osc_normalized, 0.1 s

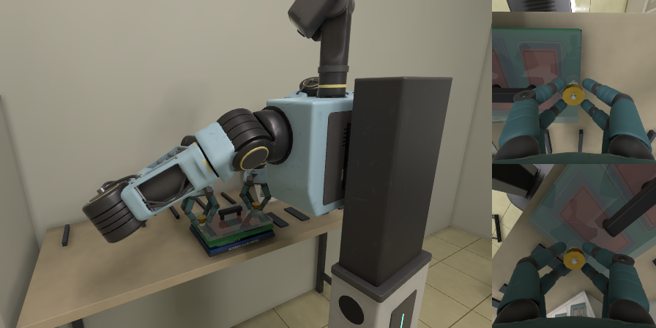R 325 5 884, 0 0 -100, 79 61 0, 21, tips 19 -18 131, 19 19 131, -19 19 131, -19 -19 131. L 351 202 884, 0 0 -100, 12 99 0, 22, tips 18 19 130, 19 -19 131, -19 -19 131, -19 19 131. Base. Camera -348 529 1267, 78 -56 -27, -59 -81 -1

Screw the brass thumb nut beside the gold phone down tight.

[-0.001, -0.007, 0.006, 0.001, 0.000, 0.175, 0.80, 0.000, 0.000, 0.000, 0.000, 0.000, 0.000, 0.000, 0.000, 0.000, 0.000, 0.000, 0.000, -0.002, 0.000, 0.006, 0.000, 0.001, 0.175, 0.75, 0.000, 0.000, 0.000, 0.000, 0.000, 0.000, 0.000, 0.000, 0.000, 0.000, 0.000, 0.000, 0.000, 0.000, 0.000]
